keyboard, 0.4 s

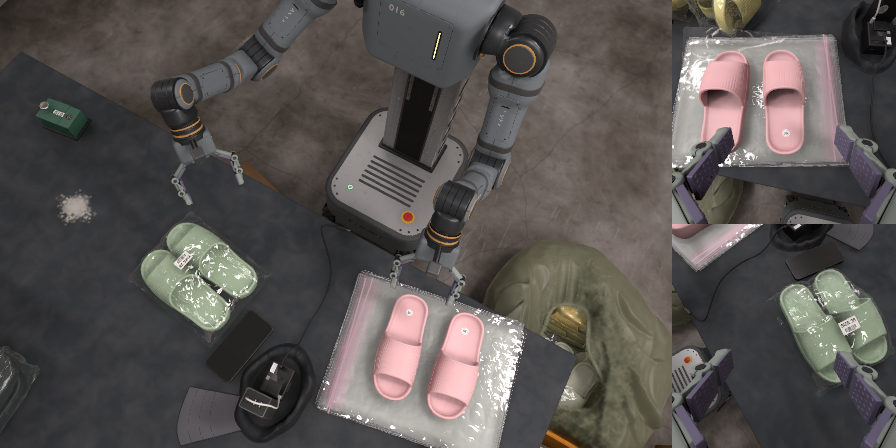R -264 1067 487, 25 80 -55, -91 0 -41, 106. L 176 1082 263, -19 80 -56, -95 0 32, 106. Camera 1250, 0 93 36, 100 0 0

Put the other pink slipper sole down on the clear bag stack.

R> a1 L> a2 f1 s1
